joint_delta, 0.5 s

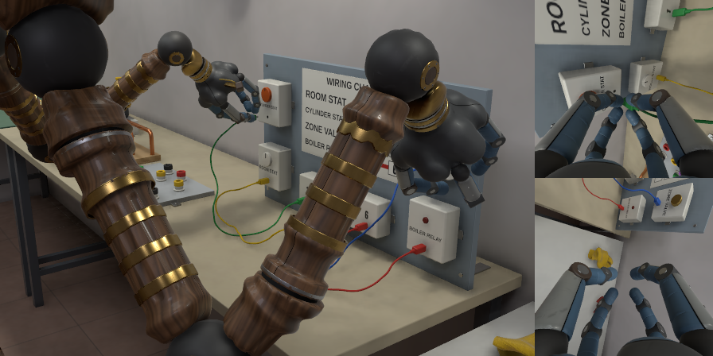R joints 84 35 -38 129 67 -104 31, 564 -525 346, 72 23 -66, 66 -53 53, 38, tips 0 -29 179, 29 0 179, 0 28 179, -29 0 179. L joints 63 45 -73 130 21 -92 84, 734 298 284, 76 6 -64, -40 -74 -54, 15, tips 0 19 179, 15 0 177, 0 -15 177, -21 -3 179. Torso joints 409. Base. Camera -176 -1100 632, 54 78 -30, 82 -57 -1

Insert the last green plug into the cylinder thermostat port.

R500500500500500500500499t500500500i500500500m500500500r500500500 L478504509472492511503497t500498499i500500500m500500500r505503498 B500500500
